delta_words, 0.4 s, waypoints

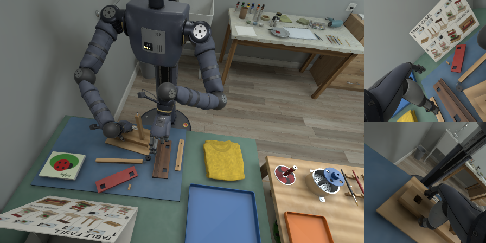R -272 872 557, 0 100 0, 13 0 99, 52, tips 9 13 124, 25 81 125, 7 79 125, -10 43 56, -22 42 51. L -64 679 410, 0 100 0, 22 0 97, 96, tips 15 12 123, 23 -106 124, 6 -106 125, -10 -40 66, -21 -39 59. Base. Camera 922, 5 80 60, 100 -6 0

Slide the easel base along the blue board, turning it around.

R up 33 away 6 cw 5 open 17t505492500i499507500m499509500r500499504l500499503 L right 0t500500500i499500500m500500500r500500500l500500500
